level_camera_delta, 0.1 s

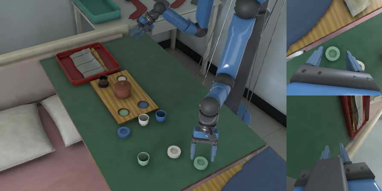R -32 1010 1655, -64 75 -17, -72 -67 -19, 33. L 261 1033 770, -5 93 -37, -99 0 13, 71. Base. Camera 1097, 1 67 74, 100 -2 0

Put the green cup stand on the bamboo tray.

R500500500 L500501500 B500500500
